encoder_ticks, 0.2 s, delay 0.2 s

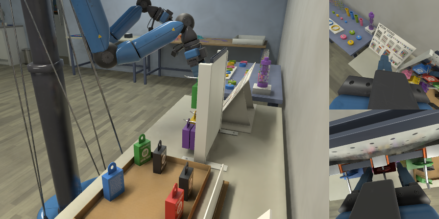R joints -10 7 108 -14 -98 37, 533 -191 1039, 33 -18 -93, -51 -86 -1, 71. L joints -3 -9 141 0 -75 5, 511 194 1196, 84 -4 -54, 0 -100 8, 0. Torso joints 833. Base. Camera 258 -1136 1301, 12 92 -38, 99 -13 0
1937,2132,3282,1891,933,2464,71,2016,1951,3647,2049,1198,2105,0,833,0,0,2048

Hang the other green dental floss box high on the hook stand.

1924,2084,3370,1922,861,2308,71,2015,1951,3646,2048,1197,2106,0,832,0,0,2048
